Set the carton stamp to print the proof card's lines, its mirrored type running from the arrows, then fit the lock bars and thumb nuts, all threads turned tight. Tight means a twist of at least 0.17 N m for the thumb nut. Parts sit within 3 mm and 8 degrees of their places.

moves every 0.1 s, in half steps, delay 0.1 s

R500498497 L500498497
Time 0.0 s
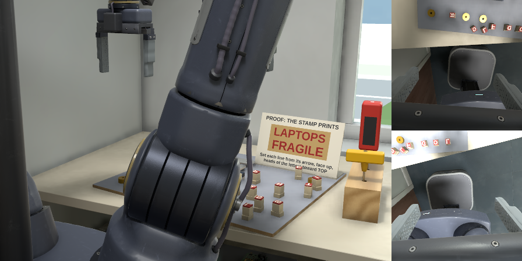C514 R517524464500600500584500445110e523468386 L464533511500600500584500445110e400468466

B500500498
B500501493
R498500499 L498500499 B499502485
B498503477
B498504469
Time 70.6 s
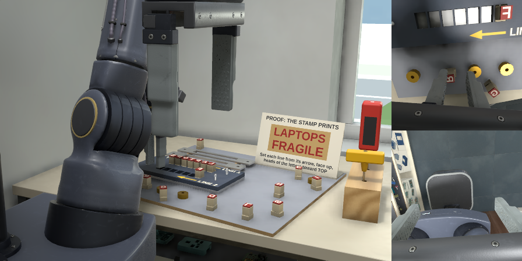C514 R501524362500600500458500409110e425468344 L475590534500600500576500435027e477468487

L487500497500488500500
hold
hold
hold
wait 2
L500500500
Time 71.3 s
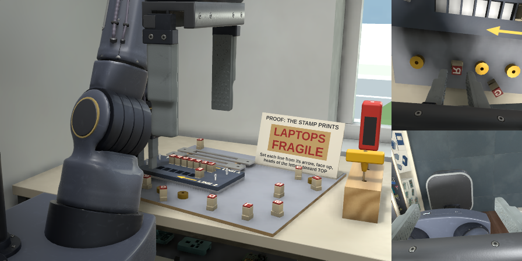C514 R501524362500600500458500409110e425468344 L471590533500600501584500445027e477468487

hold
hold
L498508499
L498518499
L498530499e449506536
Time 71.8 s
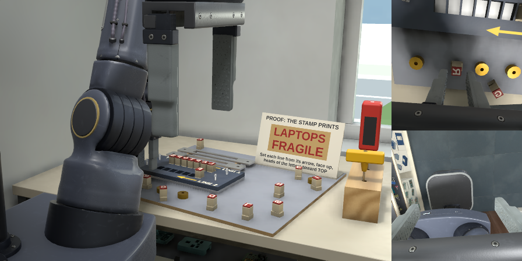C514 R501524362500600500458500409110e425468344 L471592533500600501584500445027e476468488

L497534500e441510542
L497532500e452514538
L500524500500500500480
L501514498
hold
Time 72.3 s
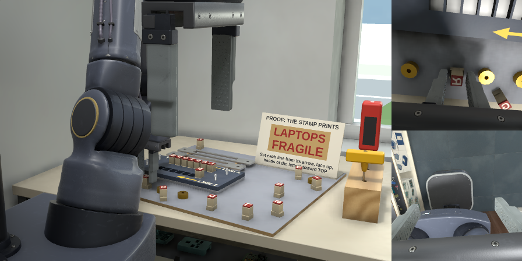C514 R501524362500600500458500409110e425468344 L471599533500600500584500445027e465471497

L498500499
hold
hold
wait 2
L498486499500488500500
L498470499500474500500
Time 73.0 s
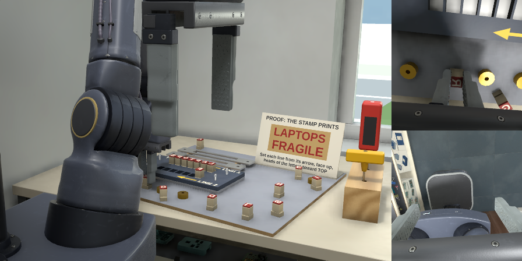C514 R501524362500600500458500409110e425468344 L471599533500600500584500446016e464471498

L498442499500452500500
L506426502500432500500
L538440517500416500500
L571468528498410499500e551508483
L583486535498412499500e529510506
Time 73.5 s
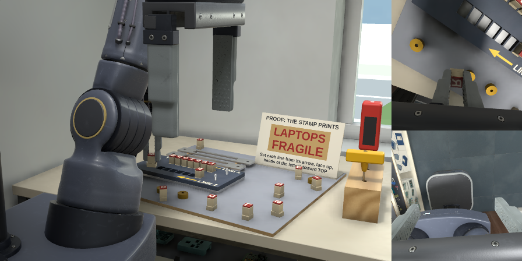C514 R501524362500600500458500409110e425468344 L477586535499600500600501499016e483468484

L578494534501420498500e537514512
L577498533501426498500e558522509
L566514527501426498500
L547534519500428497500
L526544509500438497500
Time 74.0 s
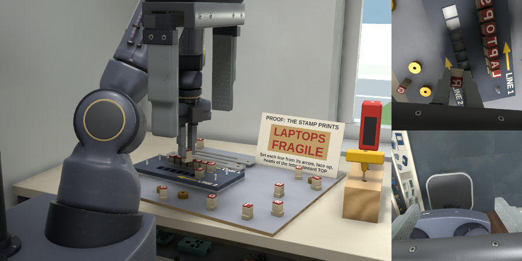C514 R501524362500600500458500409110e425468344 L496587543499600500577501564016e497474486

L507540504501456498500
L500524500500476500500
L496508499500490500500
hold
hold
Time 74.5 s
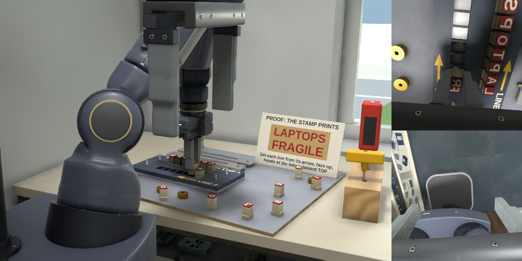C514 R501524362500600500458500409110e425468344 L498594544500600500555500583016e509481489

hold
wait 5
L498500499
L498502499
L497506500
L496508499
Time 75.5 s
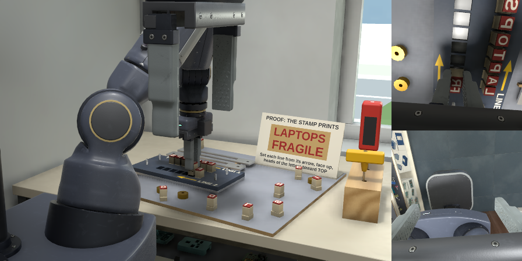C514 R501524362500600500458500409110e425468344 L498594544500600500556500583016e509481489

L497510500
L498510499
L498508499
L498508499
hold
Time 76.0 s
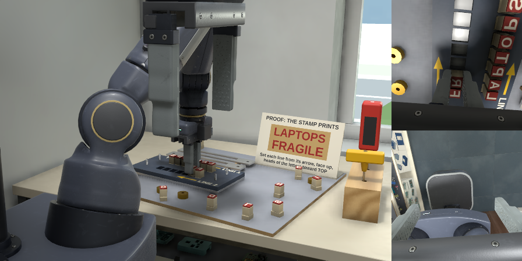C514 R501524362500600500458500409110e425468344 L498597544500600500556500583016e510483490

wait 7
L497498500500500500511
hold
hold
hold
hold
hold
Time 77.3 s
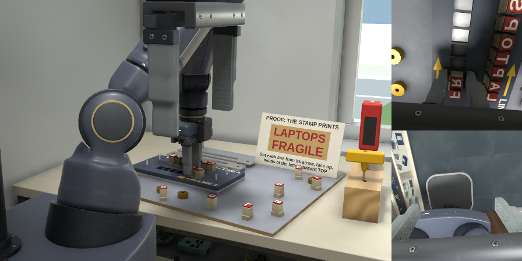C514 R501524362500600500458500409110e425468344 L498598544500600500556500583027e510483491

L498494499
L498484499
L499468502
L496448507501500498500
L500446531501498498500
L502468572504496498500
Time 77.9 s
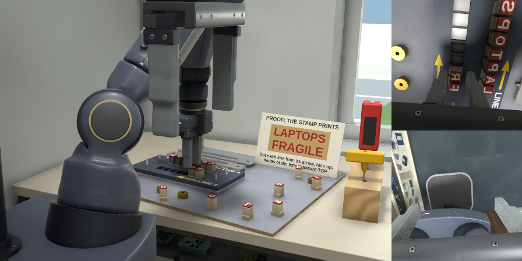C514 R501524362500600500458500409110e425468344 L498591545500600500556500583027e507480488

L504492608504496498500
L505504619504496498500
L506504620504496498500
L506504620505496497500
L505504622505496497500
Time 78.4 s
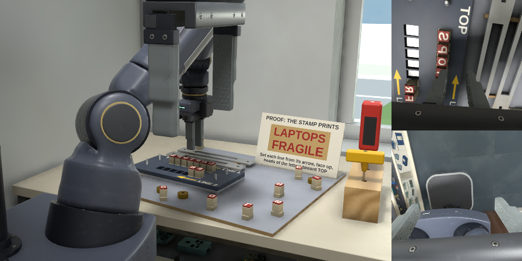C514 R501524362500600500458500409110e425468344 L500588570501600503553497585027e512491501

L505504622505496497500
L505504622505496497500
L506504620507494495500e473586582
L506504614e462590580
L506504596505496497500
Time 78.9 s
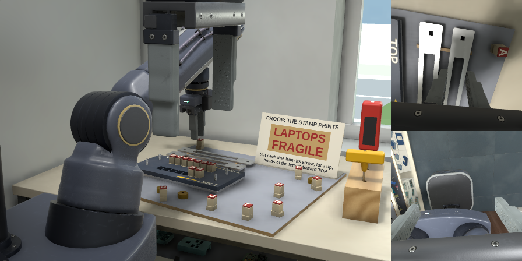C514 R501524362500600500458500409110e425468344 L502589602503600507549493587027e510512523

L504502576
L503500549503498497500
L502498528
hold
hold
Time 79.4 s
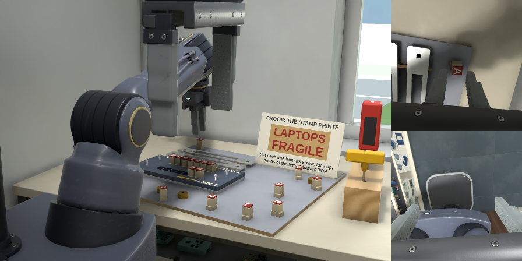C514 R501524362500600500458500409110e425468344 L503590619504600508547491588027e499527536

hold
hold
L497506500
L498516499501498498500
L498528499
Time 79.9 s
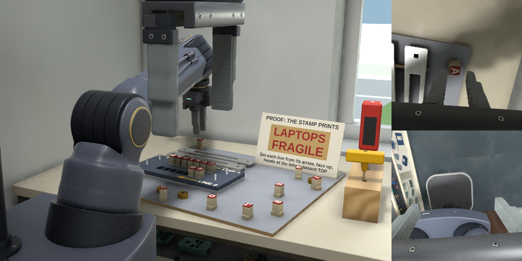C514 R501524362500600500458500409110e425468344 L503591620505600509547490588027e498527536

L501534498500498500500
L498532499
L498524499500498500480
L498512499
L498504499
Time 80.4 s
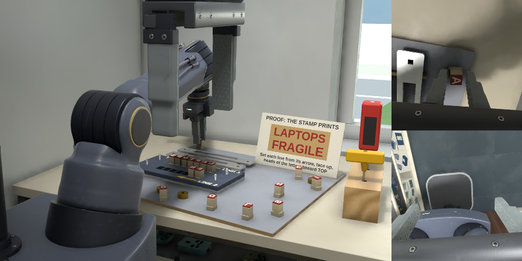C514 R501524362500600500458500409110e425468344 L503599620505599509545490589027e499531537

hold
L498502499
hold
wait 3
L498488499
L498472499
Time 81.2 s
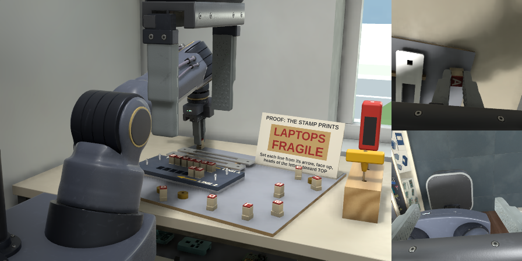C514 R501524362500600500458500409110e425468344 L503599620505599509545490589016e499531537

L498442496
L496424486500502500500
L493438458
L491466427497504503500e554428441
L487484403497504503500e560424428
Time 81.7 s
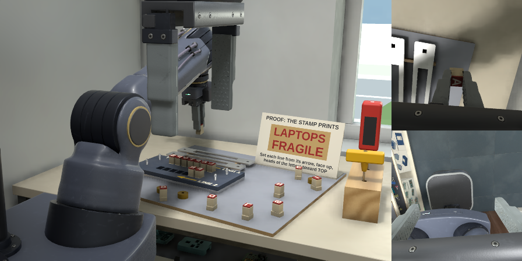C514 R501524362500600500458500409110e425468344 L502586614505599509546490588016e501521533

L483490387495506503500
L482496372495506503500
L483498368493506505500
L481500367493506505500
L481500367493506505500
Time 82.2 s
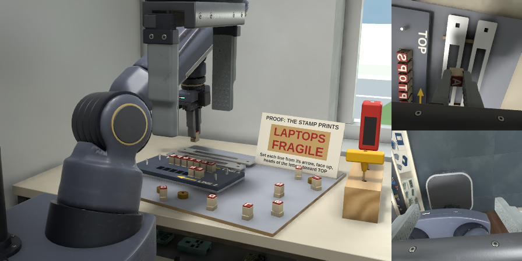C514 R501524362500600500458500409110e425468344 L499585584503600505551494586016e512499512

L481500367495506503500e481426416
L481498370495506503500e469430419
L482506381495506503500e464442434
L486526410
L491540445496502502500
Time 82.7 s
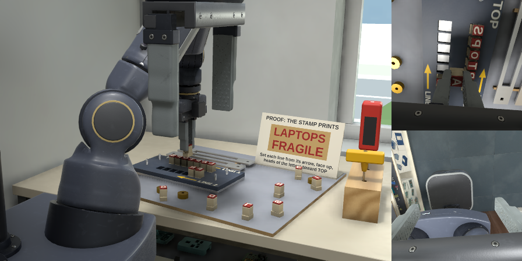C514 R501524362500600500458500409110e425468344 L495586551501600501555499583016e505480491

L495540478
L497528495
L498514499
hold
hold
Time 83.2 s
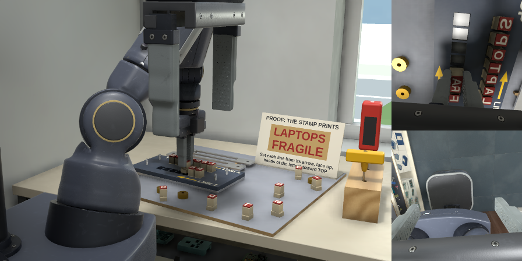C514 R501524362500600500458500409110e425467344 L494594547500600500556500583016e507481492

hold
L497500500
L497502500
L497506500
L498508499
L497508497
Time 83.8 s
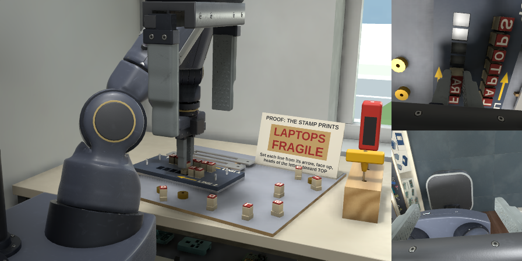C514 R501524362500600500458500409110e425467344 L494595547500600500556500583016e507482492

L497508500
L497510500
L498510499
hold
hold
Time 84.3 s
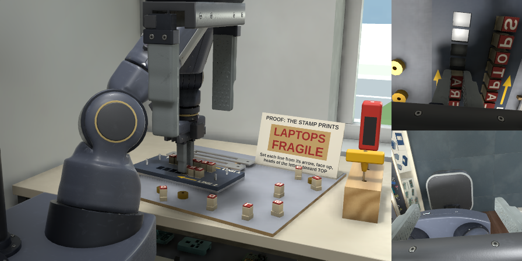C514 R501524362500600500458500409110e425467344 L494597547500600500556500583016e508483494

L498502499500500500511
hold
hold
hold
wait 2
L497494500
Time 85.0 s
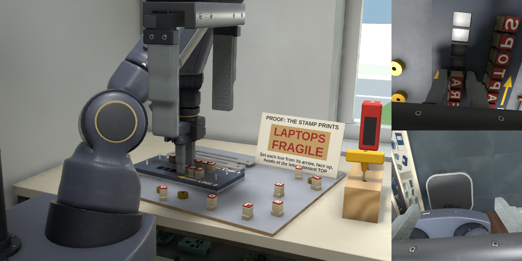C514 R501524362500600500458500409110e425467344 L494598547500600500556500583027e508483494

L497484500
L497470497500498500500
L497450495500494500500
L491446477500480500500
L478468439500458500500e471464444
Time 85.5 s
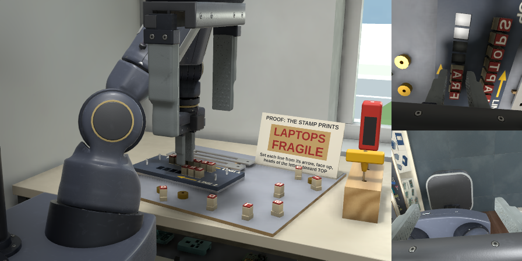C514 R501524362500600500458500409110e425467344 L494590546500600500553500585027e506480490

L463496407500442500500e487474434
L459508393500436500500e509488427
L463508398500440500500e526500428
L466508409500448500500
L473506430500458500500
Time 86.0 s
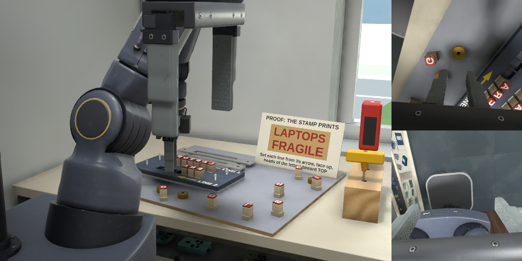C514 R501524362500600500458500409110e425468344 L485589523500600500505500600027e504475474

L482504453500472500500
L488502474498484499500
L493502489
L497500497
hold
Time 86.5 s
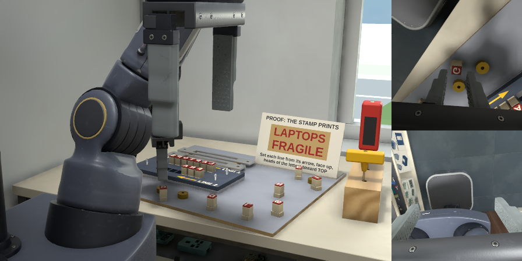C514 R501524362500600500458500409110e425468344 L482590514501600500487500599027e508476466

hold
L498508499
L497518500500502500500
L497530500
L497536500499502502500
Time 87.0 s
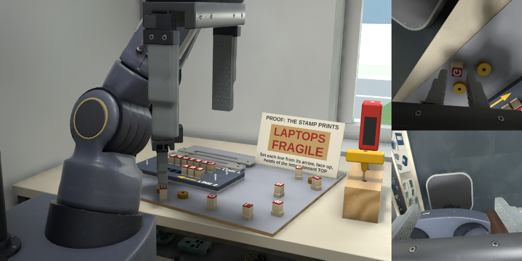C514 R501524362500600500458500409110e425468344 L482593514500600500488500599027e507475468

L497532500
L499522502500502500480
L500512500
hold
L498500499
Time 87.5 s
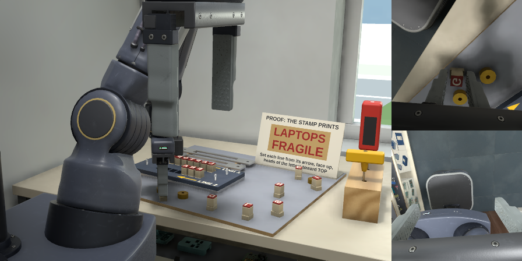C514 R501524362500600500458500409110e425468344 L482599514500600500489500599023e502474478

L497500500
hold
hold
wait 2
L497490500
L497476500
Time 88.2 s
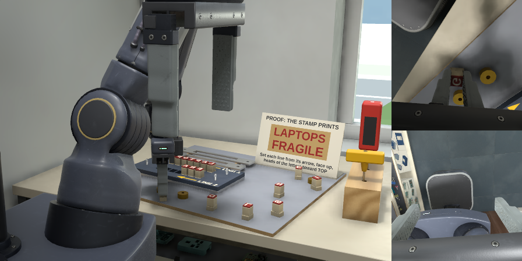C514 R501524362500600500458500409110e425468344 L482599514500600500489500599016e501474479

L498452499
L500434506500506500500
L507434535500532500500
L515448570500562500500
L518468596500580500500e437472562
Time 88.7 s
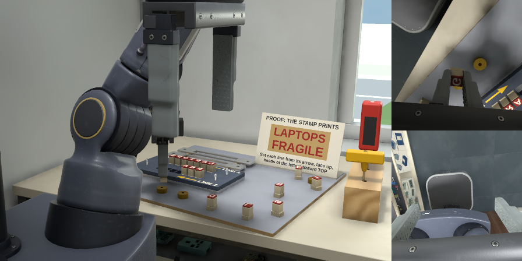C514 R501524362500600500458500409110e425468344 L483587517500600500498500600016e507475465

L519484608500584500500e411470590
L516496589500560500500e410478586
L511502564501528498500e435492563
L510502547503512500500e472504542
L510502545503508500500e513514532
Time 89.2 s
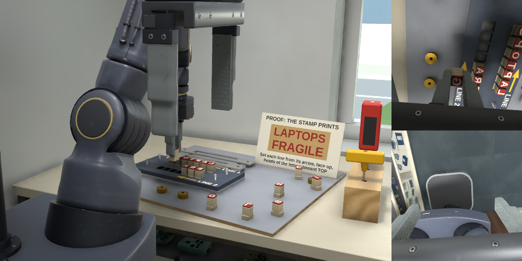C514 R501524362500600500458500409110e425468344 L487583539500600499551501586016e489470484

L508510543501508498500
L507532535
L504548527500502500500
L501544514
L499528504
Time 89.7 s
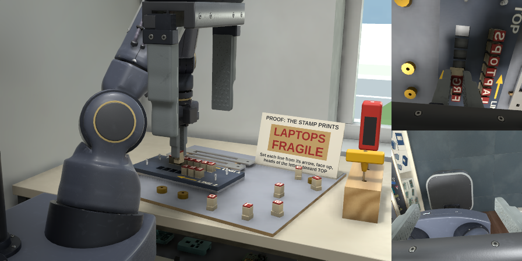C514 R501524362500600500458500409110e425468344 L490590549500600500556500583016e499478493

L497512497
L497504497
hold
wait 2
L498500499
L498502499
